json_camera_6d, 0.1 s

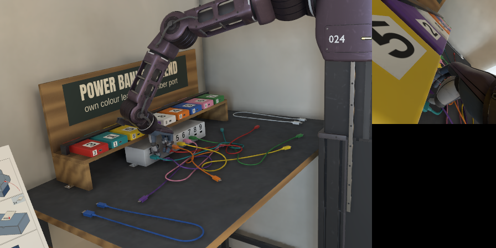R -76 90 1293, 14 93 35, 62 -35 70, 21, tips 13 23 104, 20 57 105, 5 56 105, -8 34 52, -18 33 47. Base. Camera 1322, -9 -95 -29
{"arm": {"position": [-0.076, 0.090, 1.293], "rotation": [-0.769, -0.121, 0.628, 0.625, -0.352, 0.697], "gripper": 0.021, "thumb": [0.013, 0.023, 0.104], "index": [0.020, 0.057, 0.105], "middle": [0.005, 0.056, 0.105], "ring": [-0.008, 0.034, 0.052], "little": [-0.018, 0.033, 0.047]}, "base": [0.000, 0.000, 0.000]}

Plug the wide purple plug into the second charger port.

{"arm": {"position": [-0.075, 0.091, 1.292], "rotation": [-0.774, -0.116, 0.622, 0.621, -0.334, 0.709], "gripper": 0.021, "thumb": [0.014, 0.022, 0.105], "index": [0.020, 0.057, 0.105], "middle": [0.006, 0.056, 0.105], "ring": [-0.008, 0.034, 0.053], "little": [-0.018, 0.033, 0.049]}, "base": [0.000, 0.000, 0.000]}
